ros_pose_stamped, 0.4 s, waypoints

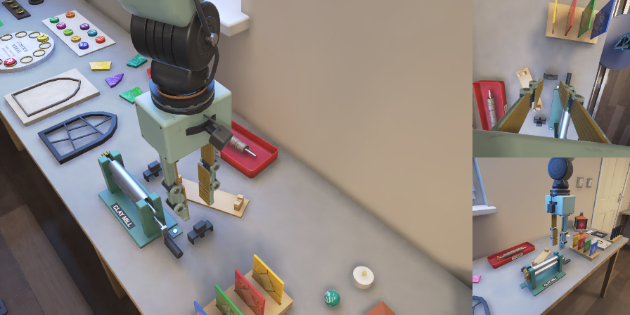R 631 306 115, -1 1 -100, -100 0 1, 44. Camera 390 -100 702, 45 53 -72, 76 -65 0
pose: {position: {x: 0.6309, y: 0.3060, z: 0.1146}, orientation: {x: -0.708, y: 0.706, z: 0.006, w: 0.001}}
gripper: {position: 0.0443}

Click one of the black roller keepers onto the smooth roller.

pose: {position: {x: 0.6335, y: 0.3010, z: 0.0481}, orientation: {x: -0.708, y: 0.706, z: -0.002, w: 0.000}}
